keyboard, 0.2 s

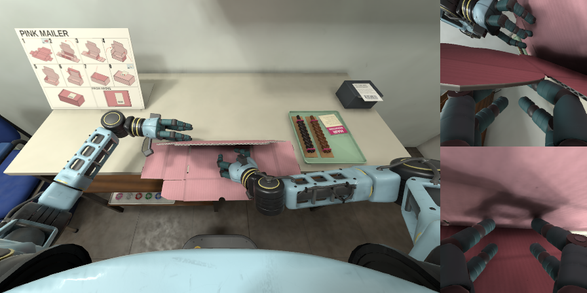R 35 490 278, -34 57 75, -91 0 -41, 43, tips 19 -30 131, 19 29 131, -19 30 131, -19 -30 131. L -107 415 334, 99 12 -4, -9 88 47, 16, tips 18 18 132, 19 -15 131, -19 -15 131, -19 15 131. Base. Head 0 56. Camera 1280, 0 83 56, 100 0 0

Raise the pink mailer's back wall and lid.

R> z5 index 0 1 1 L> d1 f3 s11 i4 e1 x1
